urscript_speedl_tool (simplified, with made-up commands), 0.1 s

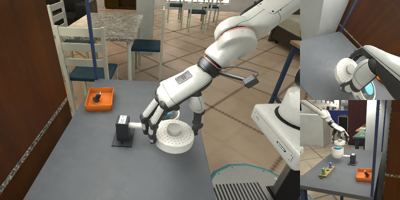R 80 399 443, 0 100 -1, -98 0 -20, 106, tips 22 3 177, 34 131 178, 9 131 178, -15 61 79, -31 60 72. Base. Camera 563, 1 55 84, 100 -3 0

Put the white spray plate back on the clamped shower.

speedl(in_tool([-0.050, -0.004, -0.064, 0.00, -0.05, -0.30]), a=5)
rq_move(84)
set_thumb([0.000, 0.000, 0.000])
set_index([0.000, 0.000, 0.000])
set_middle([0.000, 0.000, 0.000])
set_ring([0.000, 0.000, 0.000])
set_little([0.000, 0.000, 0.000])
set_base([0.000, 0.000, 0.00])
